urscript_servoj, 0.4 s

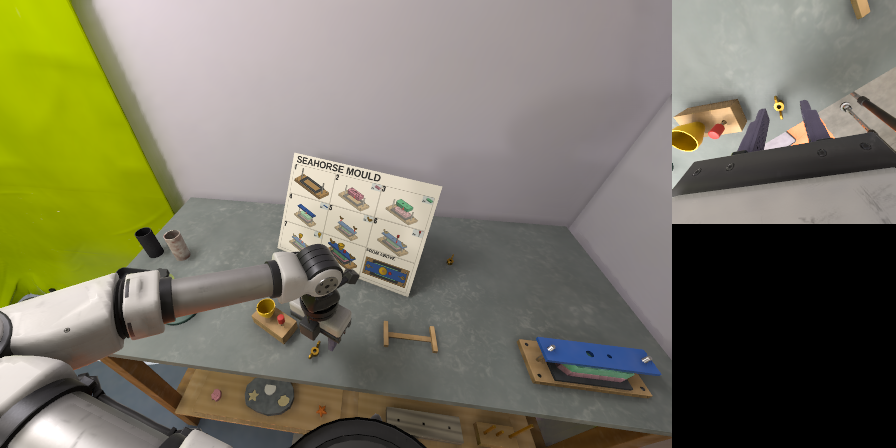R joints -90 103 97 144 88 76 -32, 514 101 64, 0 1 -100, -35 -94 -1, 44. Torso joints 601. Base. Camera 252 17 621, 74 15 -66, 20 -98 0
servoj([-1.5788, 1.7959, 1.6980, 2.5061, 1.5387, 1.3220, -0.5561])
rq_move(152)
set_torso([0.601])
set_base([0.000, 0.000, 0.0000])

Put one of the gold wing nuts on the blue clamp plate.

servoj([-1.6340, 1.7938, 1.7152, 2.5037, 1.5546, 1.3118, -0.5117])
set_base([0.000, 0.000, 0.0004])
